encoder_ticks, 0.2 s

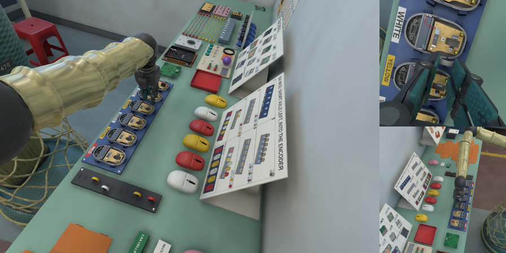R joints 102 13 74 109 97 63 4, 587 206 68, 0 19 -98, 100 -2 -1, 21. Torso joints 579. Camera 837 -395 632, -7 66 -75, 96 25 13
3210,2194,2889,3283,3149,2761,2098,21,579

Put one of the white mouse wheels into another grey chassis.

3197,2165,2892,3252,3140,2759,2102,10,579
